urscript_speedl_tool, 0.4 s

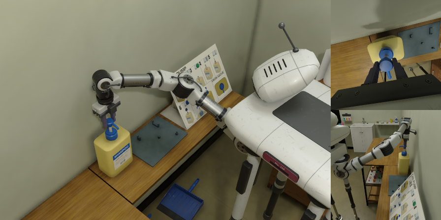R -246 1086 1071, 0 100 0, 66 0 75, 36. Base. Camera 1377, 0 69 72, 100 1 0

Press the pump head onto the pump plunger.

speedl(in_tool([0.001, 0.001, -0.028, 0.00, -0.01, 0.00]), a=5)
rq_move(125)
set_base([0.000, 0.000, 0.000])
